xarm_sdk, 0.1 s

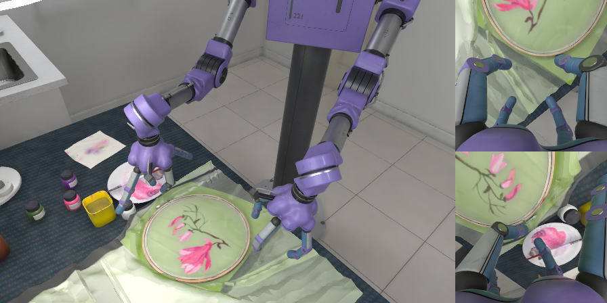R 690 -350 98, -1 -1 -100, -33 -94 1, 25, tips 0 -22 179, 144 0 160, 0 22 179, -146 0 158. L 738 33 82, 4 -26 -97, -50 -84 20, 122, tips 0 76 179, 66 0 179, 0 -66 179, -66 0 179. Camera 1280 70 844, -72 -23 -66, -32 95 1
right.set_servo_cartesian([689.8, -350.2, 98.1, 179.5, 0.3, -19.4])
right.set_gripper_position(108)
right.move_thumb(0.0, -22.1, 179.4)
right.move_index(143.6, 0.2, 159.8)
right.move_middle(0.3, 22.3, 179.2)
right.move_ring(-145.7, 0.2, 157.6)
left.set_servo_cartesian([738.1, 33.5, 81.5, 168.2, -9.6, -29.0])
left.set_gripper_position(531)
left.move_thumb(0.0, 75.8, 179.2)
left.move_index(65.8, 0.0, 179.1)
left.move_middle(0.0, -65.8, 179.0)
left.move_ring(-65.8, 0.0, 179.1)

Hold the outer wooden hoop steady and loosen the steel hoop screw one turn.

right.set_servo_cartesian([690.7, -346.8, 98.1, 179.8, -0.1, -18.9])
right.set_gripper_position(107)
right.move_thumb(0.0, -22.8, 179.2)
right.move_index(146.9, 0.2, 156.6)
right.move_middle(0.4, 22.2, 179.2)
right.move_ring(-145.8, 0.2, 157.6)
left.set_servo_cartesian([734.9, -10.3, 67.7, 167.7, -11.7, -31.9])
left.set_gripper_position(449)
left.move_thumb(0.0, 65.8, 179.2)
left.move_index(53.8, 0.0, 179.1)
left.move_middle(0.0, -53.8, 179.0)
left.move_ring(-53.8, 0.0, 179.1)
